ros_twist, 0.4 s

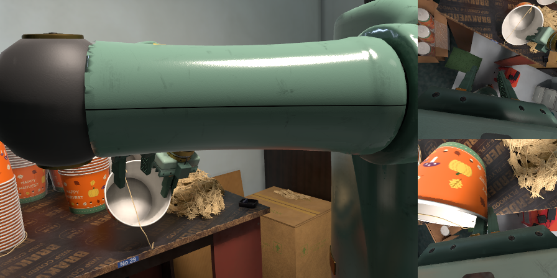R 532 -349 133, 39 -22 -89, -66 -74 -11, 5. L 489 -32 280, 31 -42 -86, -59 -79 17, 46. Camera 230 590 467, 18 -96 -20, -98 -18 -6

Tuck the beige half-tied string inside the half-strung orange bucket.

right_twist: {linear: {x: -0.054, y: 0.091, z: 0.050}, angular: {x: 0.50, y: 0.27, z: -0.25}}
right_gripper: {position: 0.000}
left_twist: {linear: {x: 0.006, y: -0.002, z: -0.086}, angular: {x: -0.26, y: -0.35, z: -0.47}}
left_gripper: {position: 0.046}
